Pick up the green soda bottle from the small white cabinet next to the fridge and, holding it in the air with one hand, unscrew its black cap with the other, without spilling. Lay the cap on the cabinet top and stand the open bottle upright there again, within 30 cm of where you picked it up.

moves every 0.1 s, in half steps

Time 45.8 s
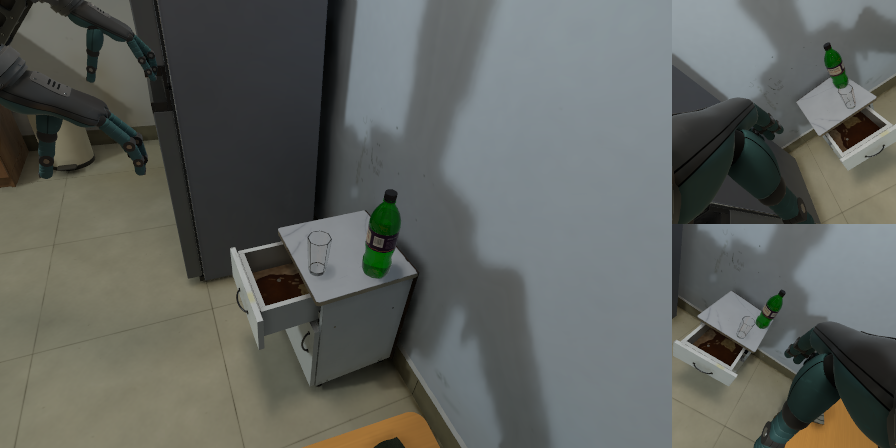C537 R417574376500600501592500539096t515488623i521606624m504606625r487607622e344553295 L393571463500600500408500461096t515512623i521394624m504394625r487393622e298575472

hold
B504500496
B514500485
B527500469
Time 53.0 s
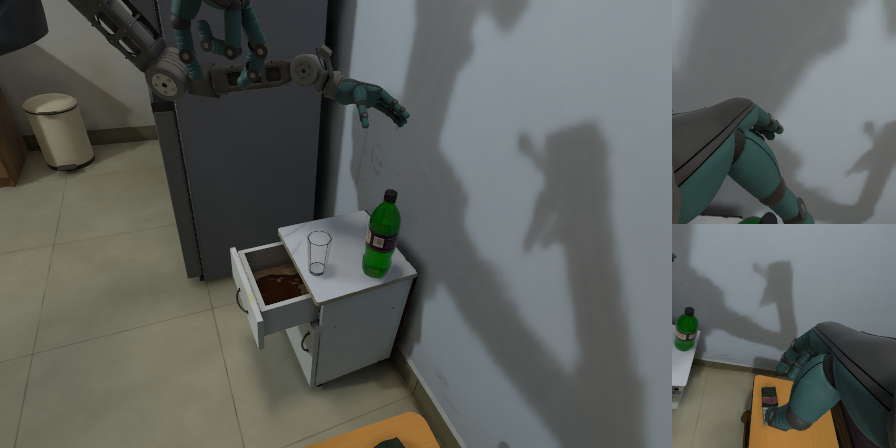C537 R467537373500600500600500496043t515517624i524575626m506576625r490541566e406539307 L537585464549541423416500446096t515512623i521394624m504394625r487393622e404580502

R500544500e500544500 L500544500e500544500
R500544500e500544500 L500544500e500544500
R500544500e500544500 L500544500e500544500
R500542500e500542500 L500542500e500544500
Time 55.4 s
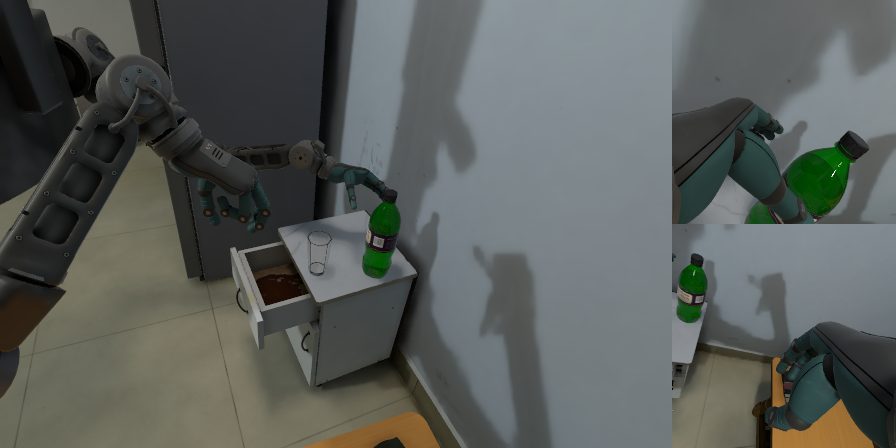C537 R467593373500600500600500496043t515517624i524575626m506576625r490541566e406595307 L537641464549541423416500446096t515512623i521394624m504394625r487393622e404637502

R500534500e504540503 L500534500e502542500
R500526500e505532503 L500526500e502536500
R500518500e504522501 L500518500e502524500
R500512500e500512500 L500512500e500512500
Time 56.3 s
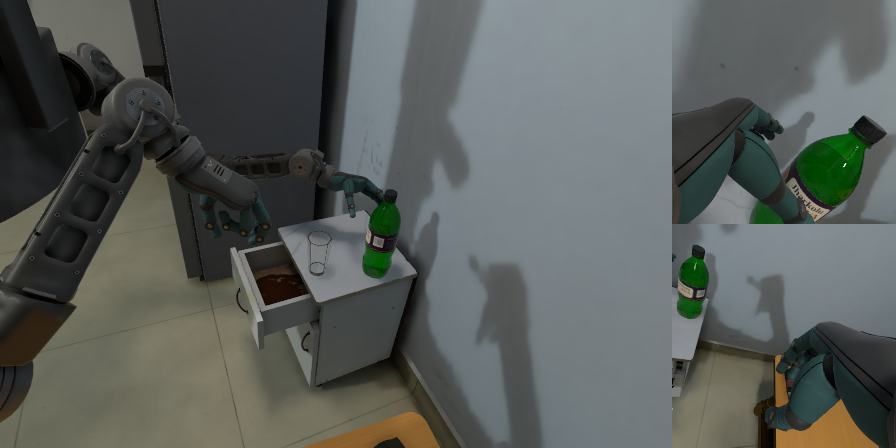C537 R467598373500600500600500496043t515517624i524575626m506576625r490541566e406602307 L537647463549541423416500446096t515512623i521394624m504394625r487393622e405644502

L525524458e525486489
L524524460e526482493
L522524462500500502500e524482491
L521520467e522484482
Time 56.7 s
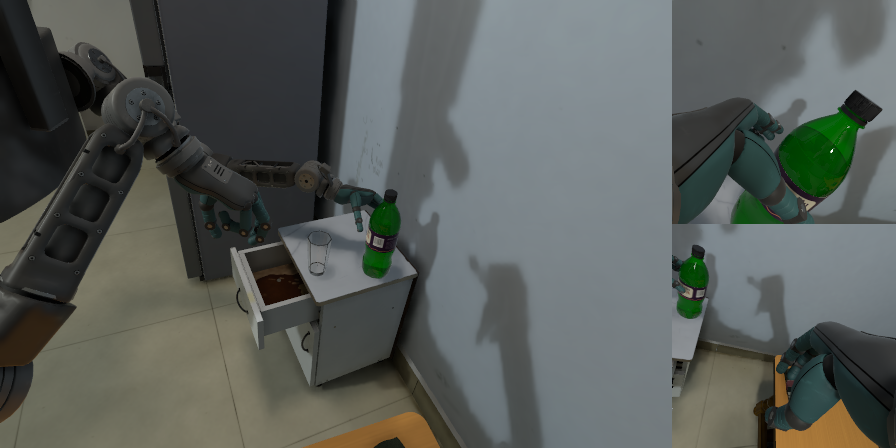C537 R467598373500600500600500496043t515517624i524575626m506576625r490541566e406602308 L542652455549541423416500446096t515512623i521394624m504394625r487393622e410641499

L518518471e519488477
L515514475e515490478
L512512480e510492482
L507510485e507496485
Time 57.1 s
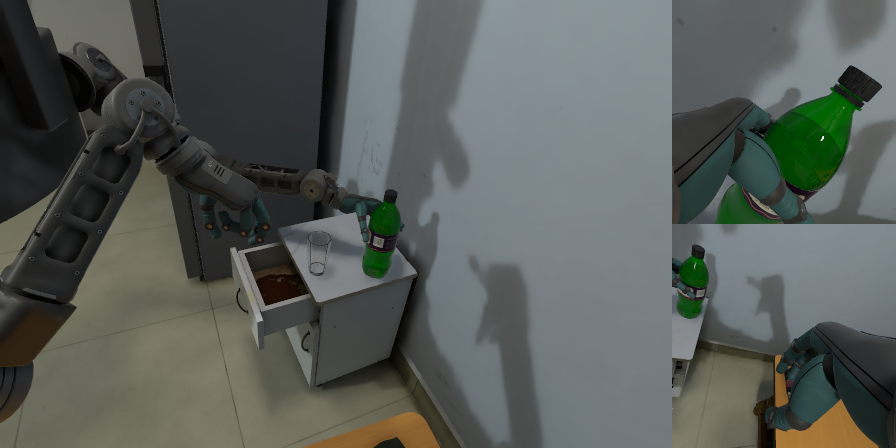C537 R467598373500600500600500496043t515517624i524575626m506576625r490541566e406602308 L546655449549541423416500446096t515512623i521394624m504394625r487393622e413639495

Le504498493
L500502500500498500500
hold
hold
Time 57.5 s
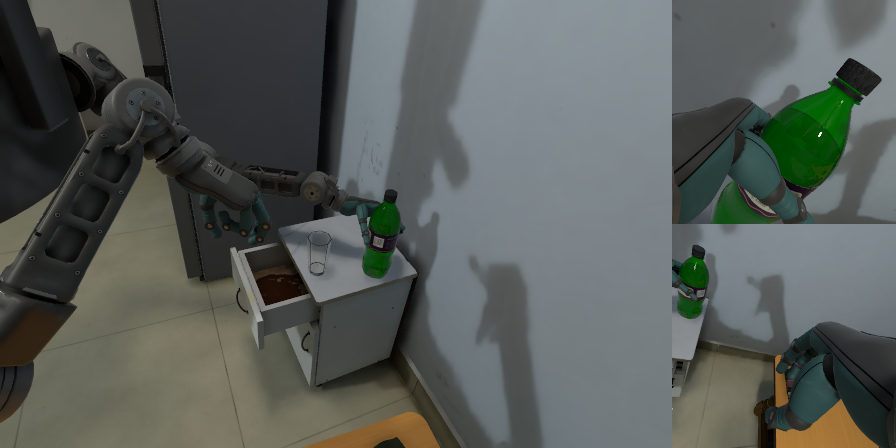C537 R467598373500600500600500496043t515517624i524575626m506576625r490541566e406602308 L546656448549541423416500446096t515512623i521394624m504394625r487393622e414639494

R501500504500508500500e505492503 Lt500496501i500505501m500505500r500505500
R502500511500516500500e513484507
R503500515500522500500e517476507 Lt500496501i500507501m500505500r500505500
R505500517500526500500e519472506 Lt500494500i500505500m500505500r500505500
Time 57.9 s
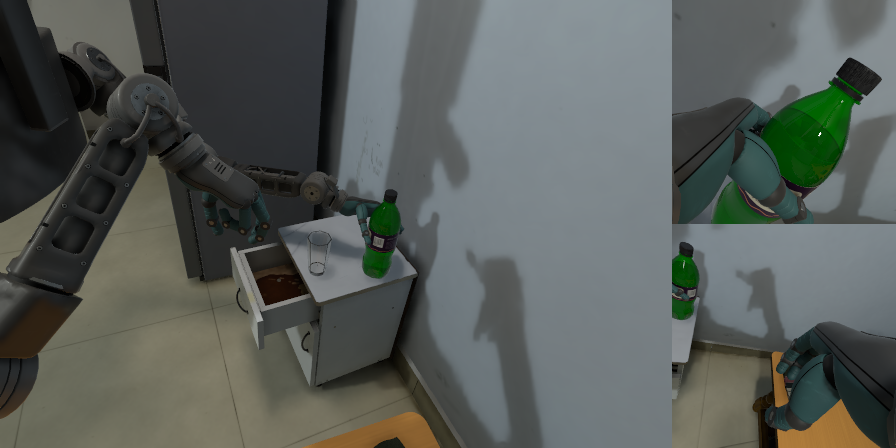C537 R467598375500600500599500486043t515517624i524575626m506576625r490541566e408600309 L546656448549541423416500446093t515508624i521400625m504399625r488398622e414638494

R505500517500528500500e522468511 Lt500494500i500505500m500505500r500505500
R507500518500530500500e525470517 Lt500495500i500504500m500505500r500505500
R506500520502530500500e522456513 Lt500495500i500505500m500505500r500505500
R506500522502532500500e520438510 Lt500494500i500505500m500505500r500505500
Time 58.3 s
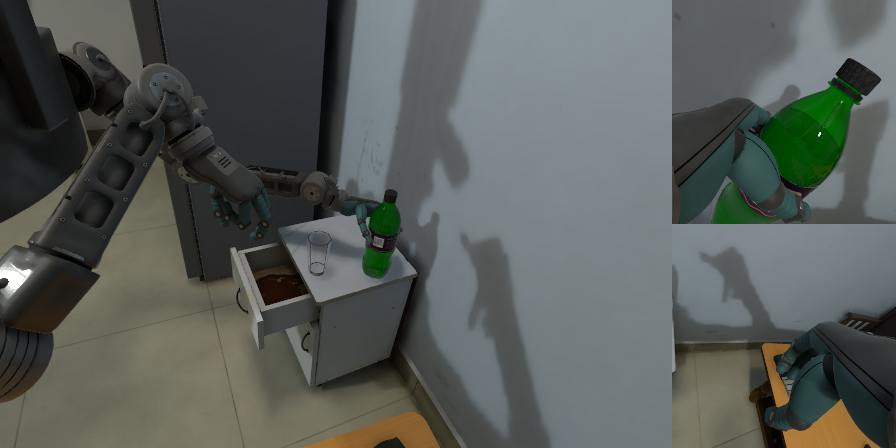C537 R468598379500600500594500465043t515517624i524575626m506576625r490541566e413592311 L546656448549541423416500446080t515501624i521407626m504405625r488405622e414638494

R504500519500532500500e518428510 Lt500499500i500504500m500505500r500505500
R504500519500530500500e516426511 Li500499500m500505500r500501500
R504500521500530500500e513428515 L500500500t500492501i500503500m500501500r500501500
R504498521502532500500e516432524 Lt500477500i500510500m500503500r500502500
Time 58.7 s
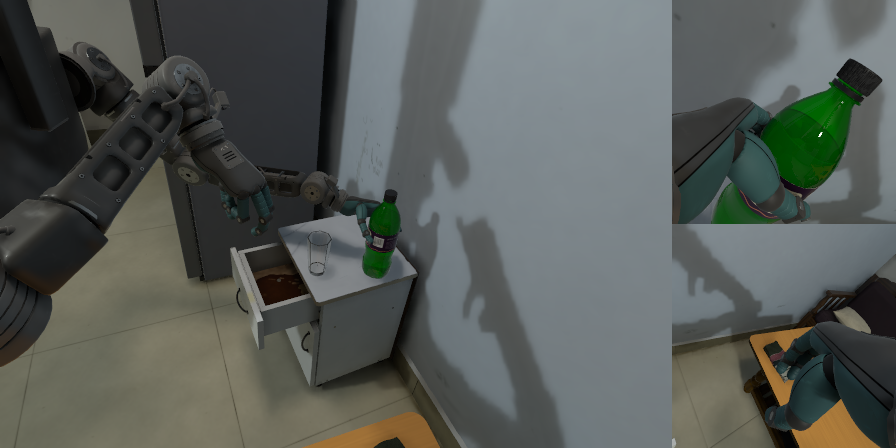C537 R469599383500600500583500445043t515517624i524575626m506576625r490541566e417576314 L546656448549541423416500446077t515501624i521409625m504409625r488407621e414638494

R504500519502532500500e514434529 Lt501466498i500517500m500507500r500504500
R506500520500530500500e512440529 L502498500t501465497i499518500m500509500r500506500
R506498520500530500500e513444535 L502496502t501466496i499520499m500511499
R506498522500530500500e513450537 L502492502m500511499r500507500
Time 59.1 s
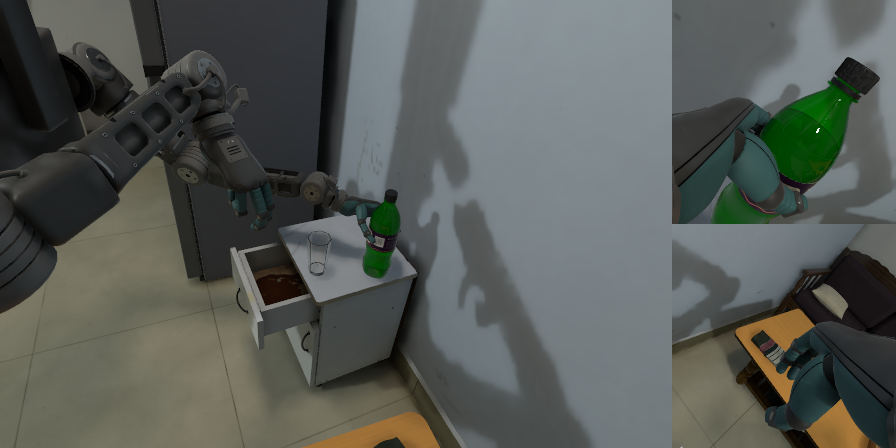C537 R470599387500600500568500427043t515517624i524575626m506576625r490541566e420564321 L546656448549541423416500446068t515494625i521412626m504410625r487408621e414638494

R506500522500532500500e510450539 L502486502
R506500522500532500500e510454541 L502478502t502470496r501507500
R506498522500530500500e508458540 L497466505
R508498522500530500500e508462542 L492454511e492502527
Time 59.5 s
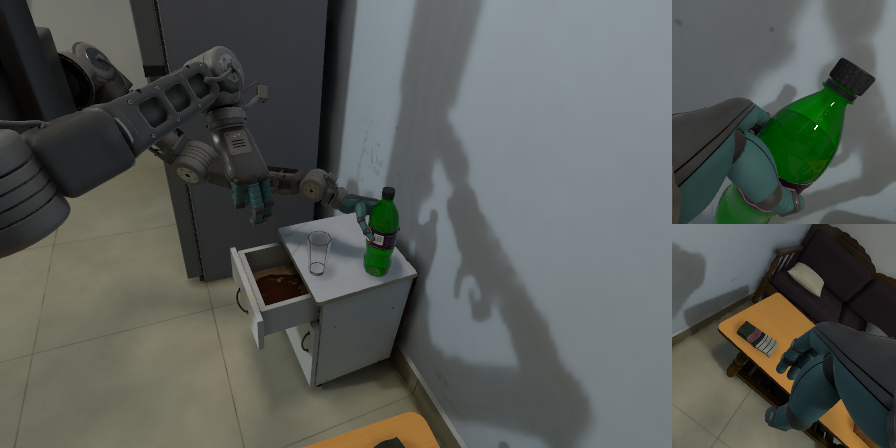C537 R471599391500600500550500413043t515517624i524575626m506576625r490541566e422554329 L545653449549541423416499446066t512492624i520413625m503411625r487409621e413639494

R508498522500530500500e506466542 L477458522498498500500t506471496e483510543
R508498522500530498500e506470542 L462462535500496500500
R506500522500530500500e505472544 L448472547500494500500
R504500521502532500500e505476544 L439476551500492498500
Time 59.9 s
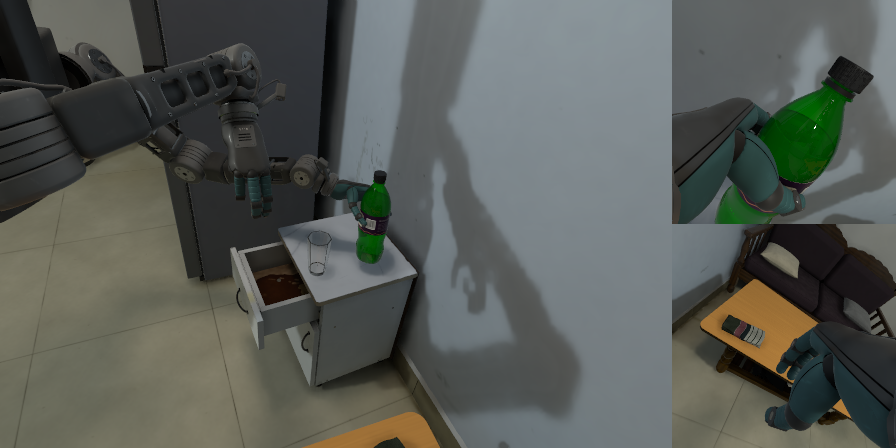C537 R472599396500600500529500404043t515517624i524575626m506576625r490541566e423547339 L538646455552541425418499443065t514492624i520412625m503411625r487410621e407643502

R506500520502532500500e503478544 L432482554500490498500
R506500520500530500500e503480546 L431480557500488500500
R508500522500530500500e503482546 L429480559500488500500
R508500522500530500500e503484546 L427480557500488498500
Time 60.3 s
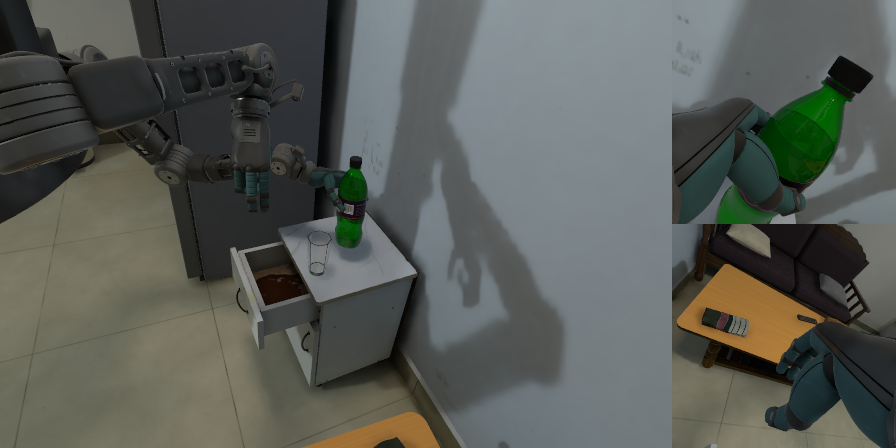C537 R473599400500600500506500400043t515517624i524575626m506576625r490541566e424543348 L523643467558541429423499436065t514492624i520412625m503411625r487410621e392650508

R506498522500530500500e501486545 L422484543498490498500
R506498520500530500500e501488545 L415486528498490500500
R506500520500532500500e500490543 L412488501500488500500t506471496r500506500
R506500520500532500500e499490545 L413490478500488500500
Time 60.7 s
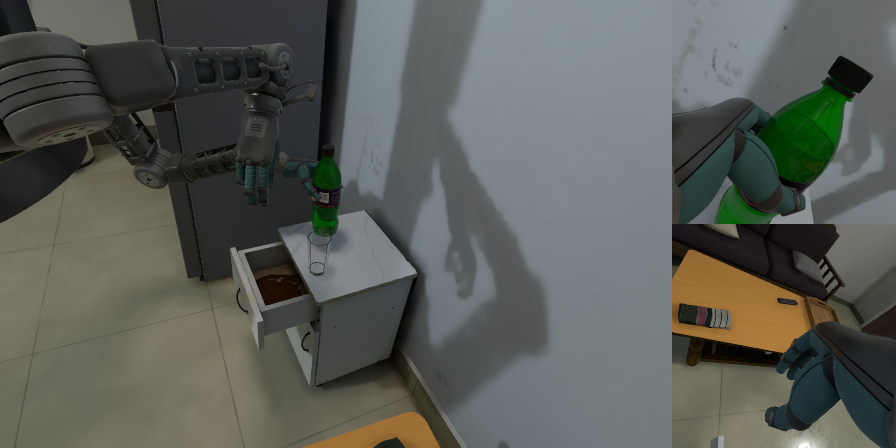C537 R474599404500600500483500401043t515517624i524575626m506576625r490541566e424540358 L505641474564541435429500430065t514492624i520412625m503411625r487410621e375655509

R507500518500530500500e499492545 L416494461500488500500e424522460
R509498518500530500500e498494542 L419494455500490500500e430514474
R508500520500530500500e498496542 L425494456500492498500e442504496
R508500522500530500500e498498542 L432494462498494498500e449500502
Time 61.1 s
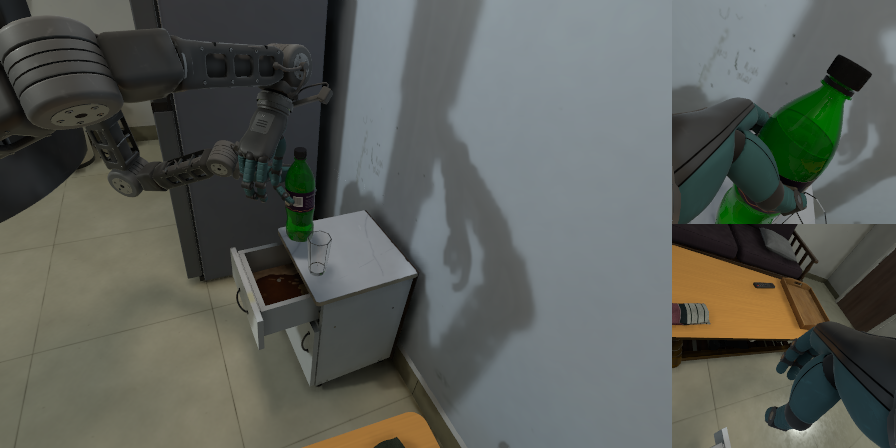C537 R475599408500600500461500408043t515517624i524575626m506576625r490541566e424539367 L488641465569541440434500425065t515492624i520412625m503411625r487410621e360658504

R506500522500526500500e496498540 L443494468e454500497
R505498515500522500500e495498534 L451496472e465498503
R506498511500518498500e495498525 L462496476e478496518
R504500509500514498500e496500520 L471496482e487496516
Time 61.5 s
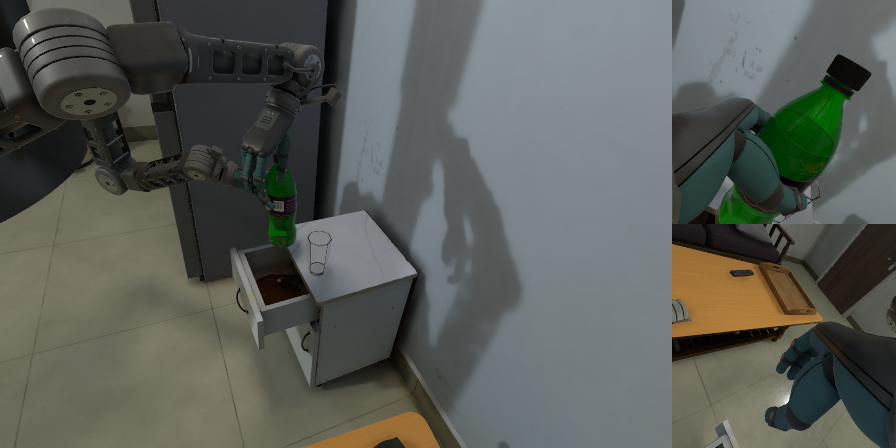C537 R476599411501600500446500416043t515517624i524575626m506576625r490541566e423539375 L477641459570540441435500424065t515492624i520412625m503411625r487410621e352658505

R503500507500508500500e498500512 L485496493
hold
hold
hold
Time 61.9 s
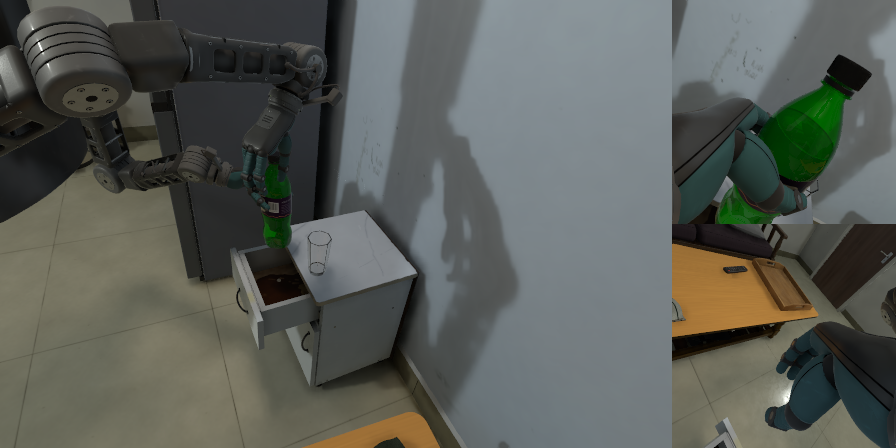C537 R476599412501600500443500418043t515517624i524575626m506576625r490541566e423539376 L475641458570540440435500424065t516492624i520412625m503411625r487410621e351658506

Lt503471496r500506500
L500496500
L501496496 B500500501
L504496493502502502500 B500500503
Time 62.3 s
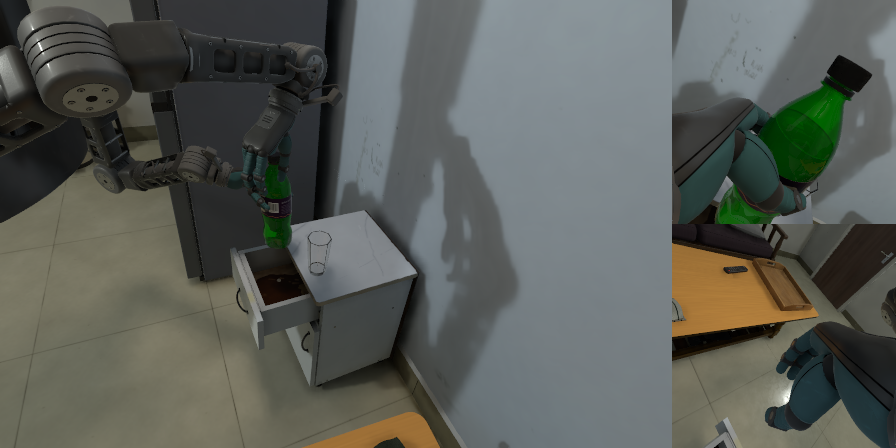C537 R476599412500600500443500418043t515517624i524575626m506576625r490541566e423539376 L475641458570540440435500424065t515492624i520412625m503411625r487410621e351658505

L504496491 B500500506
L505494487500504500500 B500500509
L506496483 B500500511
L506496479500506500500 B500500512
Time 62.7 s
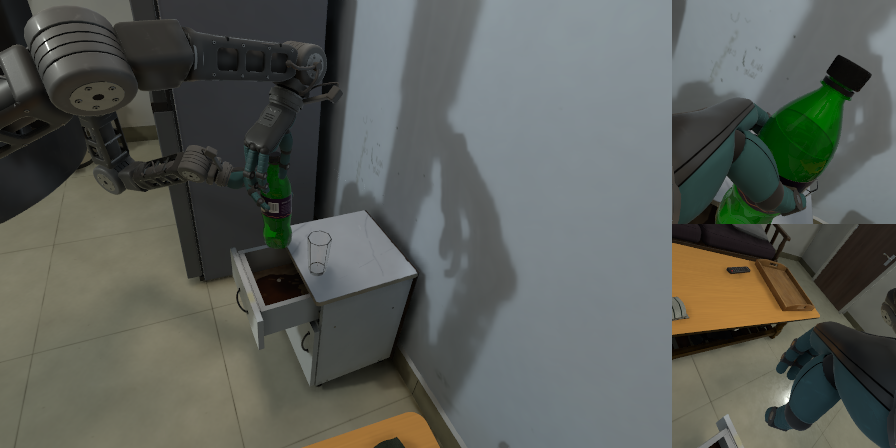C537 R476599415500600500445500416043t515517624i524575626m506576625r490541566e424539378 L475641458569541441435499424065t515492624i520412625m503411625r486410621e351658504

L507496475500506500500 B500500514
L508494471500508500500 B500500517
L508496469500508500500 B500500519
L509496467500508500500e519502496 B500500520
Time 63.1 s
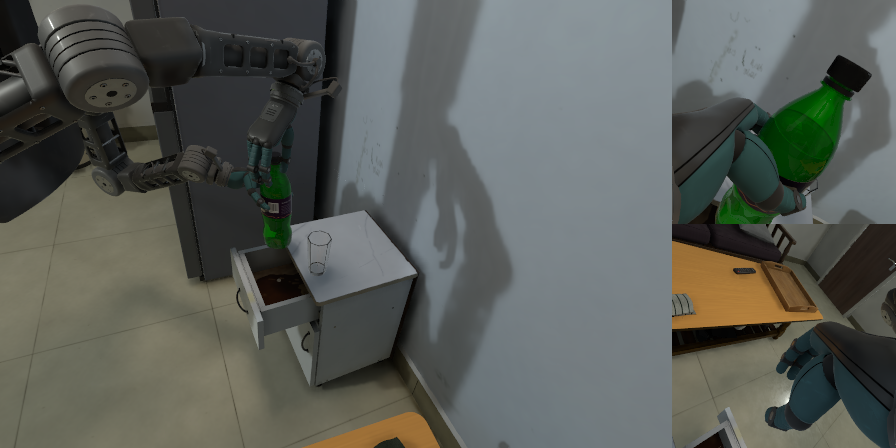C537 R477599422501600500449500414043t515517624i524575626m506576625r490541566e426539382 L475641457569541440435499424065t515492624i520412625m503411625r486410621e350659503

L510496463500508500500e522502494 B500500521
L510494461500508500500e522502494 B500500522
L510496459500510500500 B500500523
L510496459500510500500 B500500523
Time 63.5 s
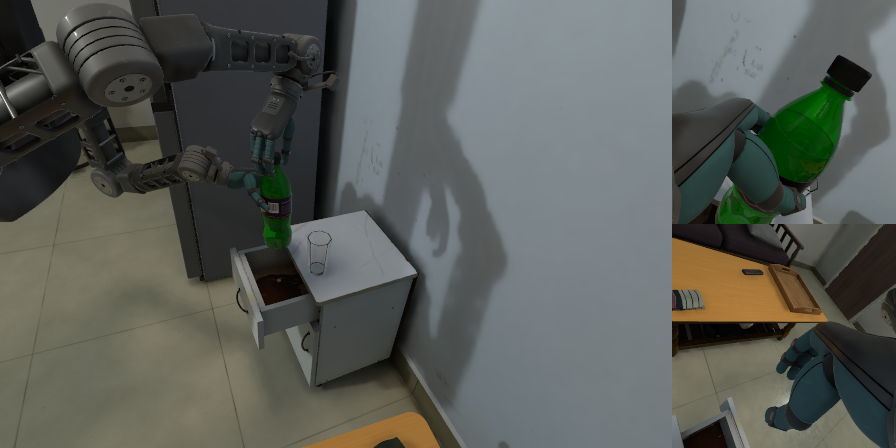C537 R477599430501600500455500411043t515517624i524575626m506576625r490541566e429539387 L475641457569541440435499424065t514492624i520412625m503411625r486410621e350659502

L510496459500510500500 B500500524
L510496459500510500500 B500500524
L511496457500510500500 B500500524
L510496459500510500500e522500494 B501500524
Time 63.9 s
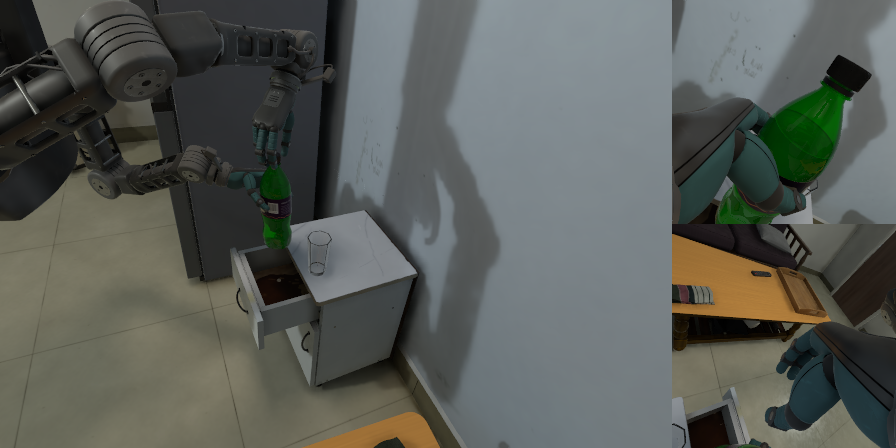C537 R476599439501600500461500408043t515517624i524575626m506576625r490541566e431539393 L475641457569541440435499424065t514492624i520412625m503411625r486410621e349659500

L510494459500510500500e521500496 B501500524
L511494464500508500500e520500494 B500501522
L509496465500508500500e518500491 B500501521
L507498467502508500500e516500493 B500500520
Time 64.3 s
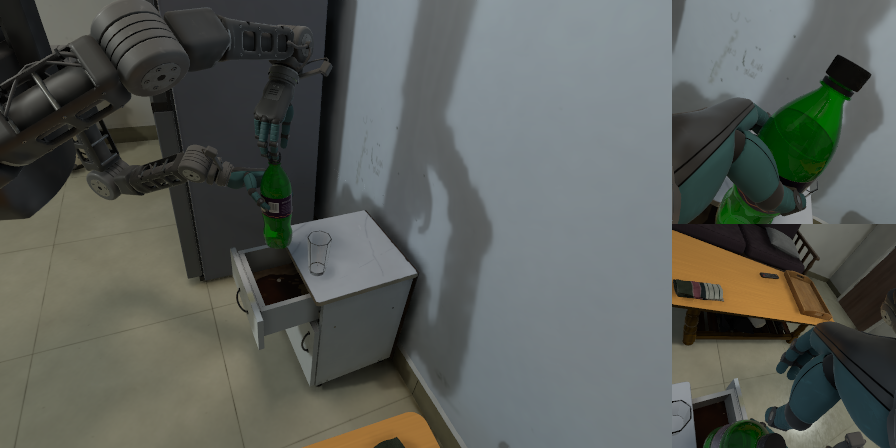C537 R475599449501600500468500405043t515517624i524575626m506576625r490541566e434539399 L475641458569540440435499424065t515492624i520412625m503411625r486410621e348659499

L509496467500508500500e515498495 B500499519
L508494469500506500500e513498495 B500500517
L508494473500506500500e511500496 B500500515
L506496481500506500500e511500496 B500500513
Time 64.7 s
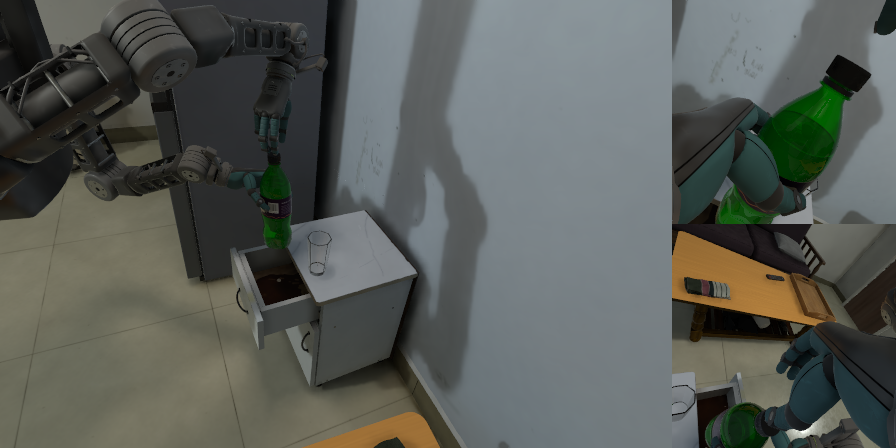C537 R474599455501600500472500404043t515517624i524575626m506576625r490541566e435539404 L475641457569541441435499424065t514492624i520413625m503411625r486410621e348659497

L505496485e509500498 B500500511
L505496487500502500500 B500500508
L504496491500502500500 B500500506
L503496495
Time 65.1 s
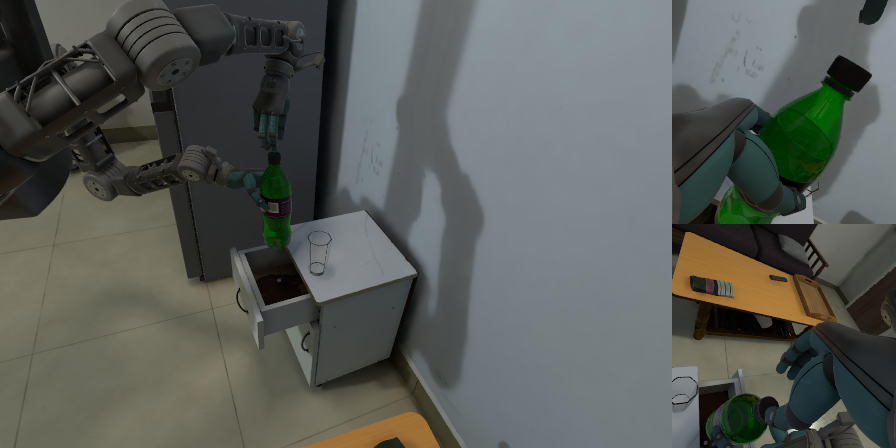C537 R473599458501600500475500403043t515517624i524575626m506576625r490541566e436539406 L475641458570541441435499424065t514492624i520412625m503411625r486410621e347659497

hold
L500494500
hold
hold
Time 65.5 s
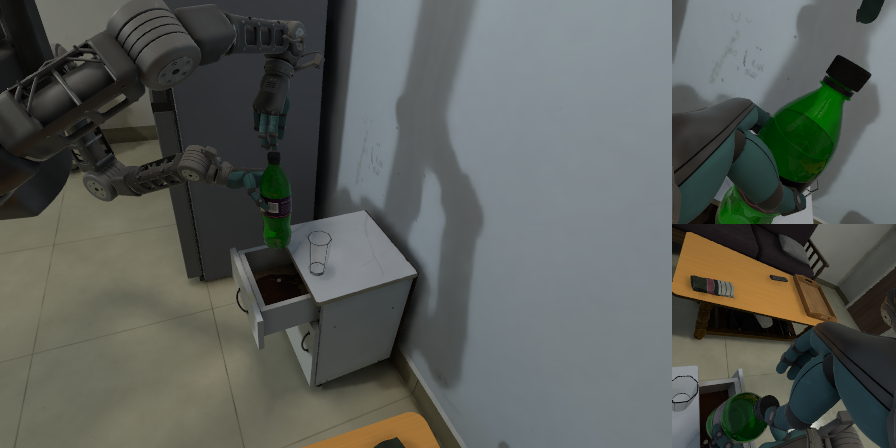C537 R473599458501600500475500403043t515517624i524575626m506576625r490541566e436539406 L475641458569541441435499424065t514492624i520412625m503411625r486410621e347659496

hold
R502502502
R497512505
R494526509e512520502
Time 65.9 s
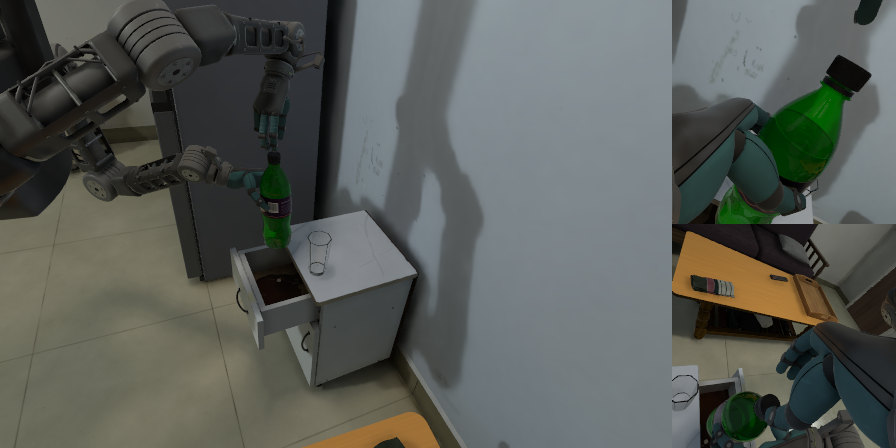C537 R473600459501600500475500403043t515517624i524575626m506576625r490541566e436539406 L475641458569541441435499424065t514492624i520412625m503411625r486410621e347659496

R494536511e516528501
R496540509e511522504
R499534506e503510507
R500526502e501506506
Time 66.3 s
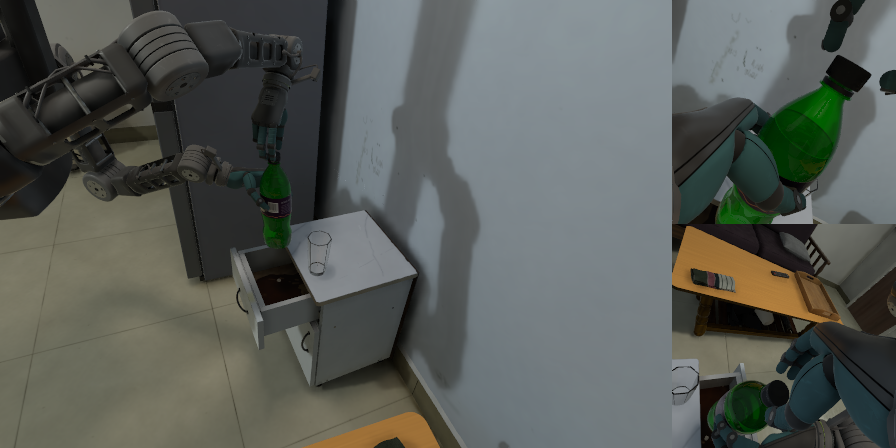C537 R471608461501600500475500403043t515517624i524575626m506576625r490541566e438544407 L475641458570540441435499424065t514492624i520412625m503411625r486410621e347659496

Re502504500
hold
hold
R502500500
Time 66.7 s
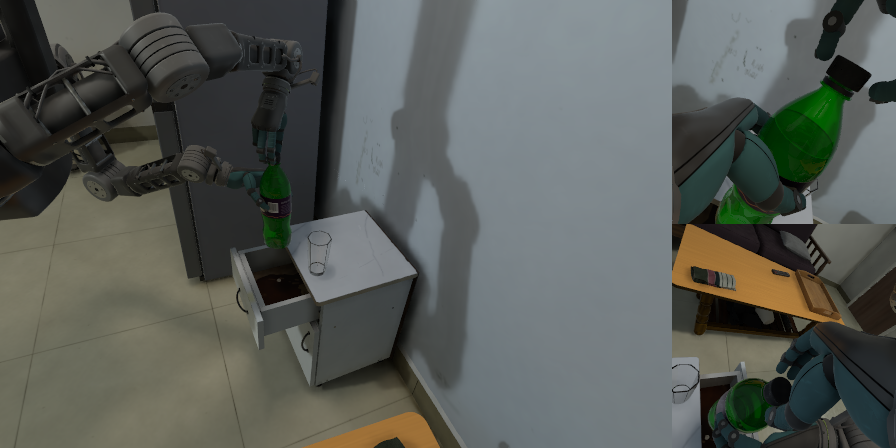C537 R471609461501600500475500403043t515517624i524575626m506576625r490541566e438544407 L475641457570540441435499424065t514492624i520412625m503411625r486410621e347659496

Li502519499
hold
Rt500505500i500494500m500495500
R504500503
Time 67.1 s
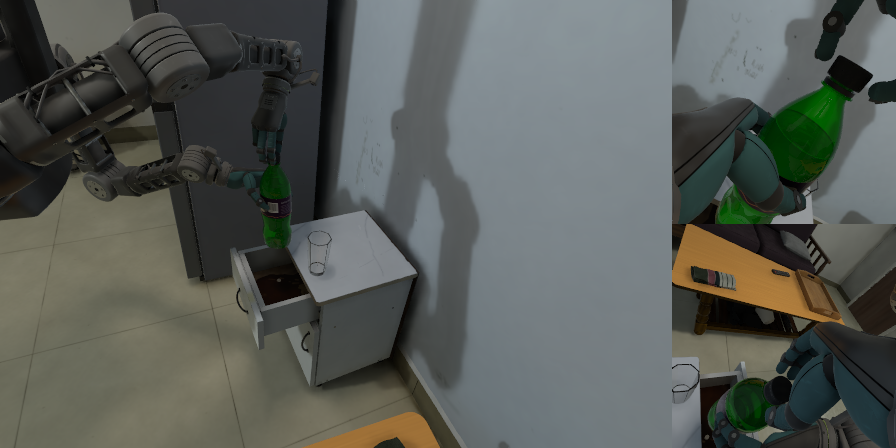C537 R471609461501600500475500403041t515518624i524574626m506575625r490541566e438544407 L475641458569541441435499424065t514492624i521413625m503411625r487410621e347659496

Rt500505500i500494500m500495500
Rt500504500i500494500m500495500
R502498500t500504500i500494500m500495500
Rt500504500i500494500m500495500
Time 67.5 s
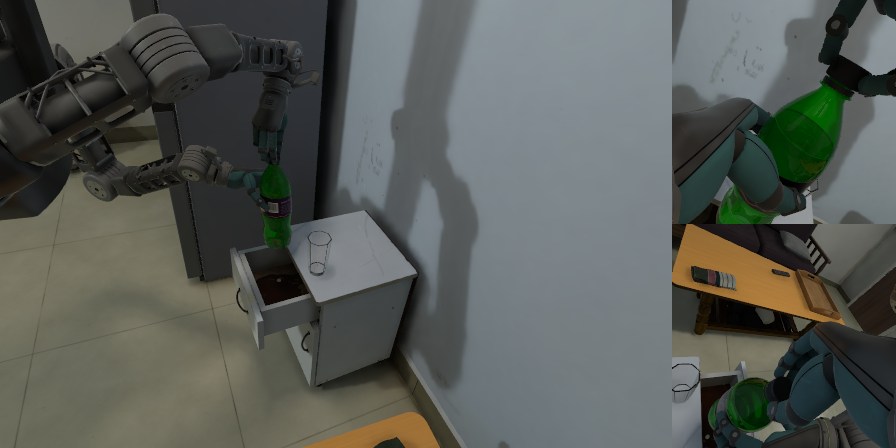C537 R472609461500600500475500403028t515524625i524566626m506568625r490541566e438544408 L475641458569541441435499424065t515492624i521413625m503411625r487410621e347659496

Rt500505500i500499500m500495500
Rt500506499i499495499m500497499
Rt501519494i498489496m500492496r500500497
Rt502524492i498486495m500489495
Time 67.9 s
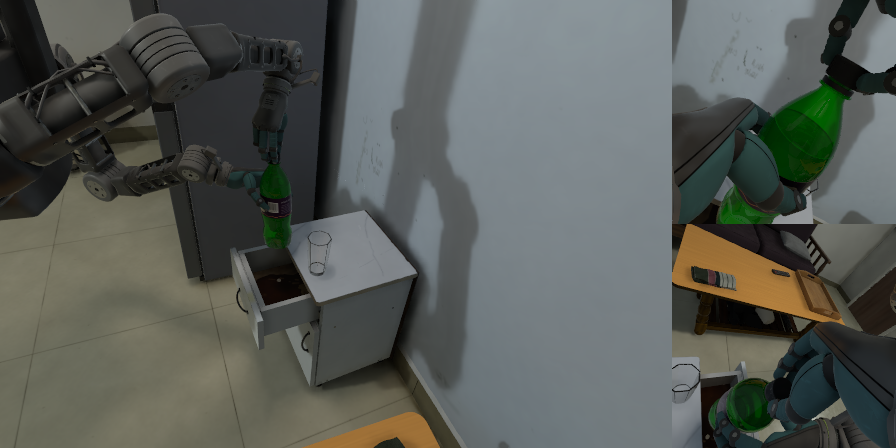C537 R472609461501600500475500403024t515526625i524564626m506566625r490541566e438544408 L475641458569540441435499424065t515492624i521413625m503411625r487410621e347659496

R502500500500492500500r500500497
R502500500500478500500t502524493i498486496m500488496r500500497e506500491 Le503498513
R500500500500458500500r500500497e515504477 Le506496522
R500500500500436500500t501524492r500500497e522506462 Le507496524
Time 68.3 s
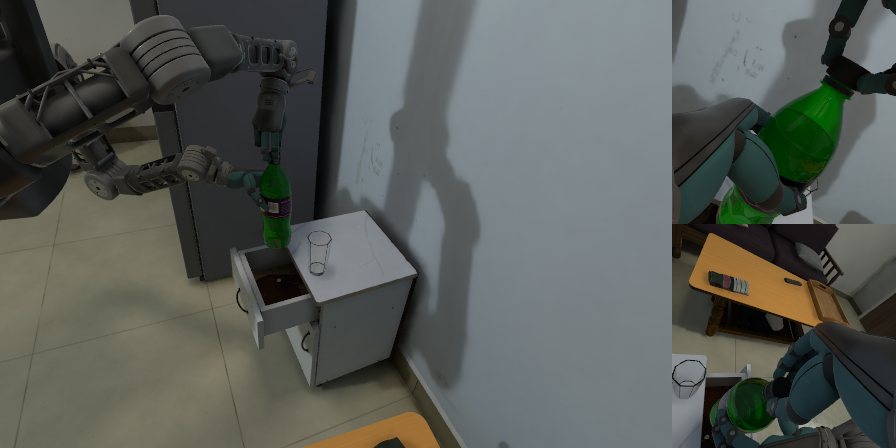C537 R471609461500600500491500400022t518527625i524564626m506565625r490541561e439545405 L475641458570541441436499424065t515492624i521413625m503411625r487411621e348659499

R502498500500416500500t499527490i497484495m499488495r500500497e508478459 L502496500e508496522
R504498501502400498500t496530488i497482493m500488494 Le508496522
R502498500502390498500t493533486i497479492m500488494r500501497 Le507496524
R502498500500386498500t488533487m501490496 Lt500471496i500519499e507494526
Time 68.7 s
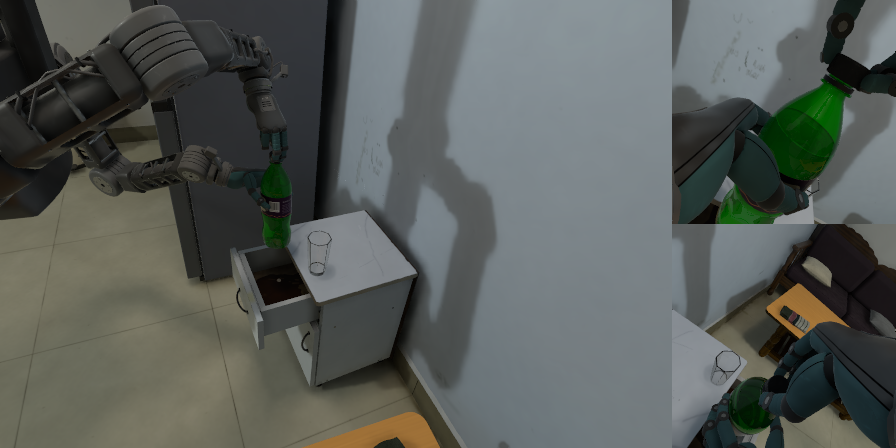C537 R472609461500600500556500417020t528528624i523565626m505561624r490541558e441539395 L475641458570541441436499423065t517492624i521412625m503411625r487411621e350658502

R502498502500384498500t485532487 L500496498e507494526
R502498502502384500500m501488495r500501499 Le507494524
R500498500502386500500t499531487i497481493m500483493 L502498500
R500498498502388500500 Le504498511
